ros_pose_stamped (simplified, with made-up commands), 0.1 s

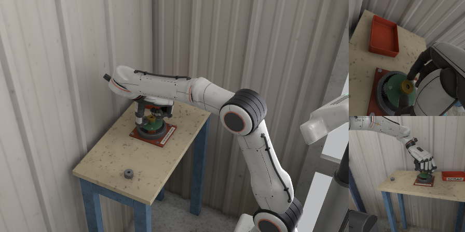R 594 -226 802, 1 0 -100, -36 -93 -1, 21, tips 24 37 155, 24 96 157, 9 62 106, -14 57 94, -30 55 84. Camera 17 874 1880, 31 -70 -65, -91 -42 2
pose: {position: {x: 0.5939, y: -0.2264, z: 0.8017}, orientation: {x: -0.983, y: 0.181, z: -0.007, w: 0.002}}
gripper: {position: 0.0206}
thumb: {thumb_x: 0.0238, thumb_y: 0.0370, thumb_z: 0.1550}
index: {index_x: 0.0242, index_y: 0.0962, index_z: 0.1566}
middle: {middle_x: 0.0091, middle_y: 0.0618, middle_z: 0.1056}
ring: {ring_x: -0.0140, ring_y: 0.0569, ring_z: 0.0937}
little: {little_x: -0.0301, little_y: 0.0555, little_z: 0.0842}

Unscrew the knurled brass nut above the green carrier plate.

pose: {position: {x: 0.5937, y: -0.2269, z: 0.8018}, orientation: {x: -0.984, y: 0.180, z: -0.005, w: 0.002}}
gripper: {position: 0.0174}
thumb: {thumb_x: 0.0238, thumb_y: 0.0410, thumb_z: 0.1550}
index: {index_x: 0.0242, index_y: 0.0922, index_z: 0.1566}
middle: {middle_x: 0.0091, middle_y: 0.0618, middle_z: 0.1057}
ring: {ring_x: -0.0140, ring_y: 0.0569, ring_z: 0.0936}
little: {little_x: -0.0298, little_y: 0.0554, little_z: 0.0843}
